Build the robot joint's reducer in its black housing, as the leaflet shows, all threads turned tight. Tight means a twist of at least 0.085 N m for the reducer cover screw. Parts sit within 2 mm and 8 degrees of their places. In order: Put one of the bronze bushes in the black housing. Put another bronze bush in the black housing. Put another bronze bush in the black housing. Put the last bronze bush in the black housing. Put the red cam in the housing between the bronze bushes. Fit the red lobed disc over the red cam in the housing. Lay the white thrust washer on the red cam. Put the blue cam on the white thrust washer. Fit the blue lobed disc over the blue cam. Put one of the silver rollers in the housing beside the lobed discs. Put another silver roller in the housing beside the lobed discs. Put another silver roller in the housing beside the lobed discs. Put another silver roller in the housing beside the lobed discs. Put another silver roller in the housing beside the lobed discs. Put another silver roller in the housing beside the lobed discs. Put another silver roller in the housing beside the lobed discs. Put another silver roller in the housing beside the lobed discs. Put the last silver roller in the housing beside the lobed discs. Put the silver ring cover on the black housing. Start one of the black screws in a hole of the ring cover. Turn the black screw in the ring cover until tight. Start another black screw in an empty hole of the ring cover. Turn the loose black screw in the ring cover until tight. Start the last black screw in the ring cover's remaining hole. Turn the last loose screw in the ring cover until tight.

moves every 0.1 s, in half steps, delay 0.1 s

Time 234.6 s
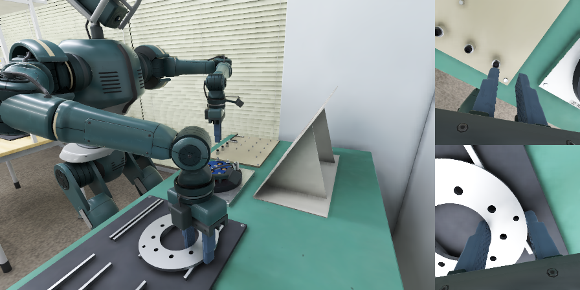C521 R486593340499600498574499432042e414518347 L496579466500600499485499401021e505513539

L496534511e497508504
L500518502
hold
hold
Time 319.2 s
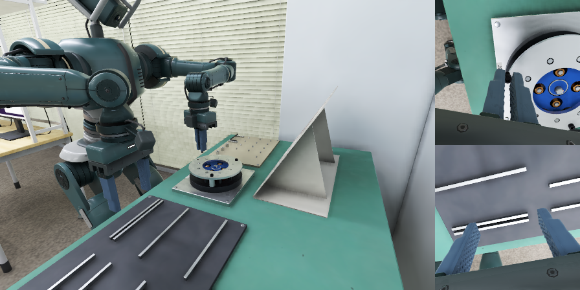C521 R453569353500600500454500411070e379507337 L482575434500600500570500429008e507516505

L485506469500482500500
L491510480500492500500
L497510491
hold
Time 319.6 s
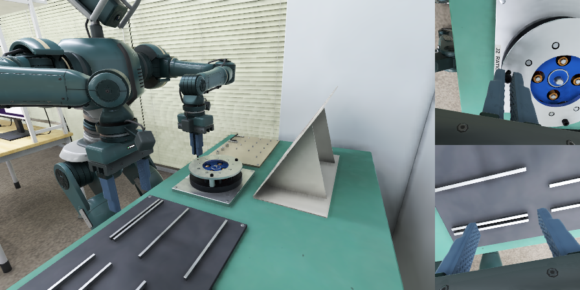C521 R453569353500600500454500411070e379507337 L479576427500600500580501440008e506517497

L500500498
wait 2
L500502500
L500506500
L500510500
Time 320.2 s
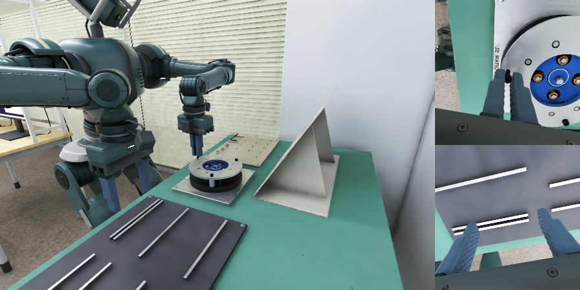C521 R453569353500600500454500411070e379507337 L479577427500600500580500440008e506517497

L500510498
L500512500
L500512500
L500510502500498500500
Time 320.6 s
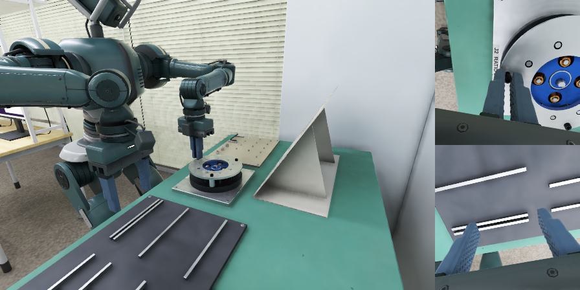C521 R453569353500600500454500411070e379507337 L479579427500600500580500440008e505518497

L500500500500500500500
hold
hold
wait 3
L500500498500544500500
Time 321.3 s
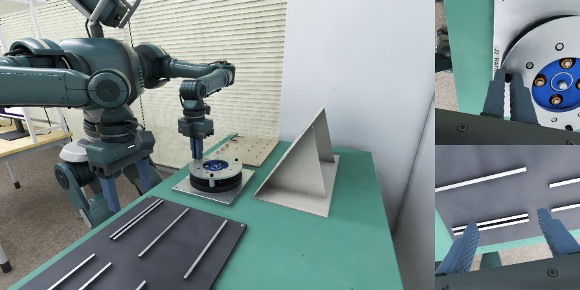C521 R453569353500600500454500411070e379507337 L479580427499600500580500440008e505519497

L500500498500592500500
L500500498498614500500
L500500498498616500500
L502500498500616500500
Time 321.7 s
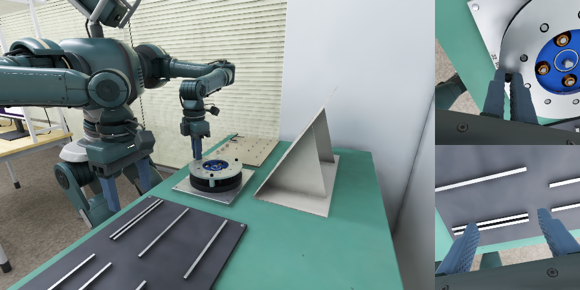C521 R453569353500600500454500411070e379507337 L479580427500600500539500408008e505518497

L502500498500616500500
L503500496500618500500
L501500496498616500500
L501500496498618502500
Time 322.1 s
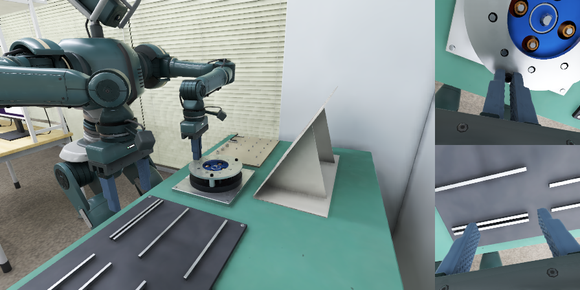C521 R453569353500600500454500411070e379507337 L479580427500600501459500409008e506517497

L501500496498616502500
L501500494498616502500
L501500494498616502500e500488498
L499500494498616502500
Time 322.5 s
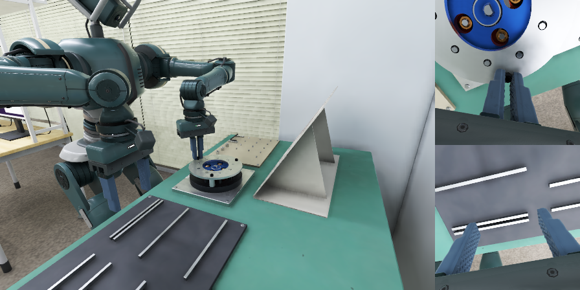C521 R453569353500600500454500411070e379507337 L479580427499600501405500469008e506516497

L499500494498618502500
L499500494498618502500
L499500494498616502500
L497500493498616502500
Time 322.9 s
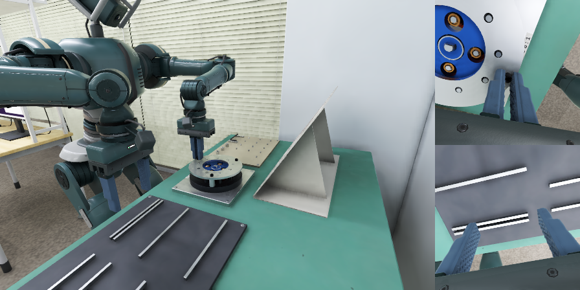C521 R453569353500600500454500411070e379506337 L479580427500600501413499549008e506514496

L497500495498618502500
L497500495498618502500
L497500495498618502500
L497500495500616502500
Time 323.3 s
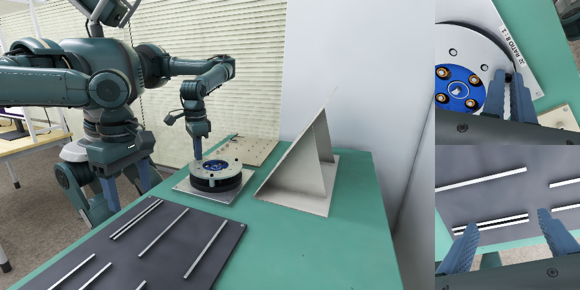C521 R453569353500600500454500411070e379506337 L480580427500600501468499595008e506513496

L496500497500616502500
L496500497500616502500
L496500497500618502500
L496500497500618502500
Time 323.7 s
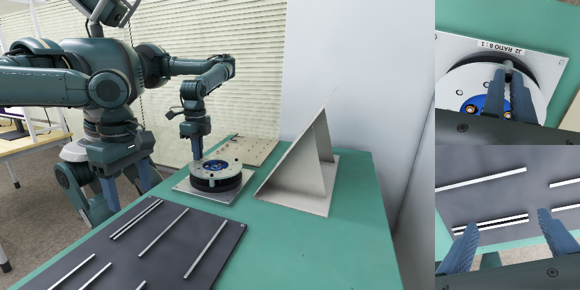C521 R453569353500600500454500411070e379506337 L480580427500600500557500582008e506512496

L498500500500618502500
L498500500500616502500e500488498
L498500500500600500510
L498500500500524500507
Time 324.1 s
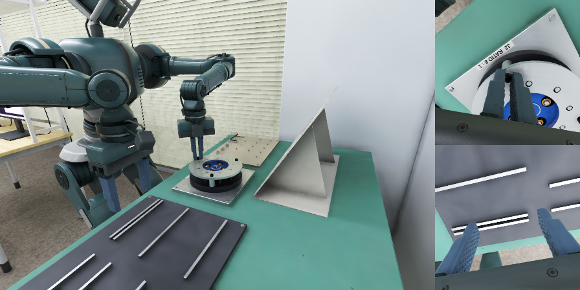C521 R453569353500600500454500411070e379507337 L479580427499600500599501512008e506511496

L500500500500440500500
L502500500500392500500
L502500500500384500500
L500500500500384500500
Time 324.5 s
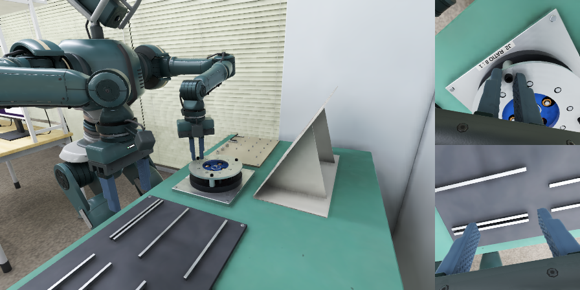C521 R453569353500600500454500411070e379507337 L479580427500600500597500522015e506511496

L500500500500384500500
L500500500500386500500
L500500500500384500500
L500500500500384500500
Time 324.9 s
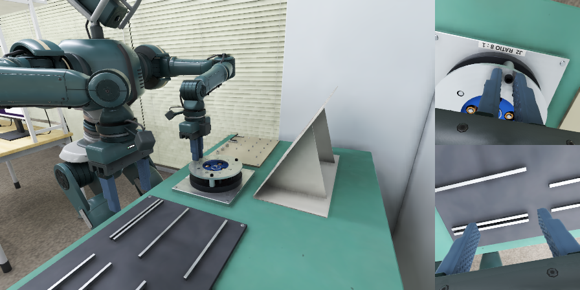C521 R453569353500600500454500411070e379507337 L479580427499600500540500592015e506512496

L500500500500384500500
L500500500500386500500
L500500500500384500500e500496500
L500500500500384500500
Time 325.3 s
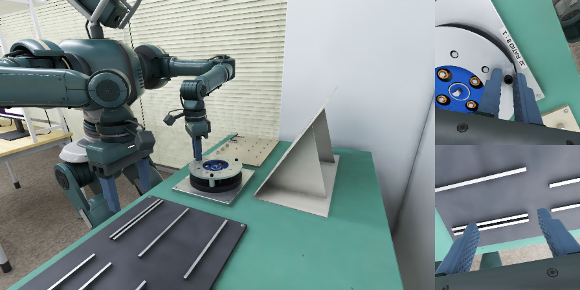C521 R453569353500600500454500411070e379507337 L479580427499600500459500591015e506514496

L500500500500384500500
L500502500500384500500
L500500500500384498500
L498500500500384500500
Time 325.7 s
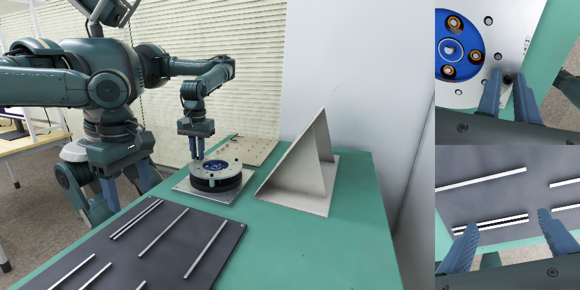C521 R453569353500600500454500411070e379507337 L479580427499600500409499540015e506514496

L498500500500384500500
L500500500500386500500
L500500500500384500500
L500500500500384500500
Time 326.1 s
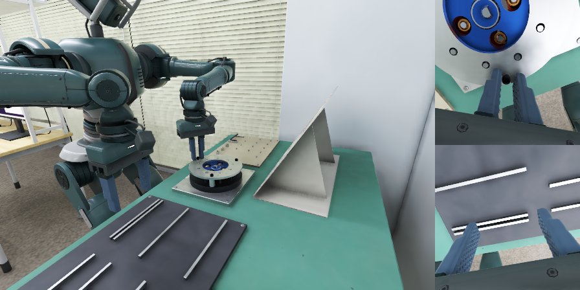C521 R453569353500600500454500411070e379507337 L479580427499600500413499450015e506516496

L500500500500384500500e500500500
L500500500500384500500
L500500500502384500500
L500500500502384500500
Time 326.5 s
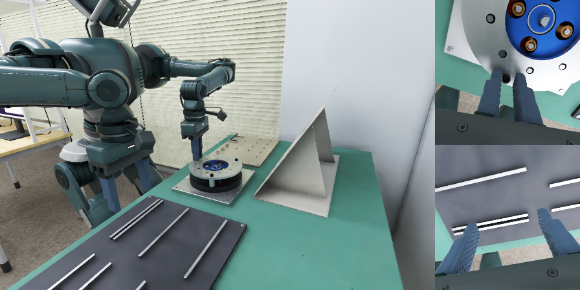C521 R453569353500600500454500411070e379507337 L479580427499600499478499402015e506516497

L500500500500384500500
L500500500500384498500
L500500500500392500500
L500500500500432500500
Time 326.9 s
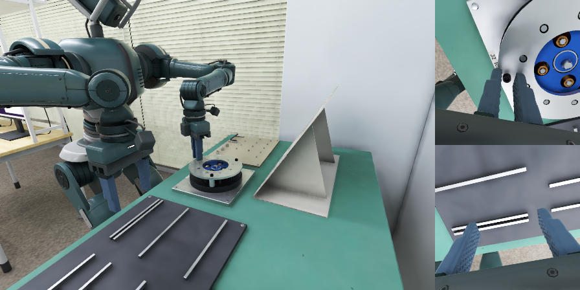C521 R453569353500600500454500411070e379507337 L479580427500600500558500419015e505519497

hold
L500500500500496500500
hold
L500500500500508500485
